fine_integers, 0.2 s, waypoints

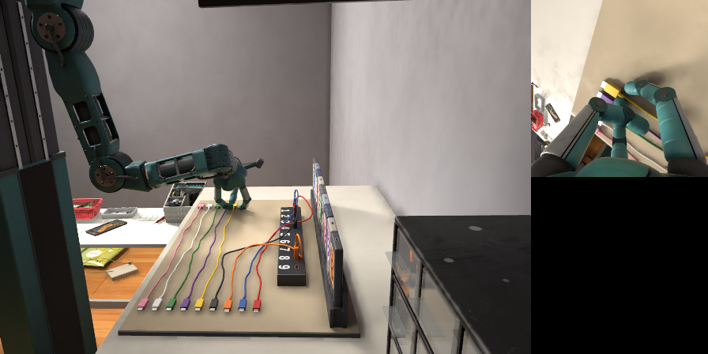R 391 239 30, -4 45 -89, 8 -89 -45, 27, tips 0 30 106, 15 9 152, -15 9 152. Base. Camera 759 -858 436, -23 93 -27, 97 24 -3
39061,23921,3009,-26698,-1119,241,2664,0,2963,10622,1546,892,15206,-1506,869,15245,0,0,0

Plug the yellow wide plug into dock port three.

40390,23990,3049,-26701,-1125,229,2705,0,2936,10602,1569,917,15219,-1501,936,15257,-11,1,-1
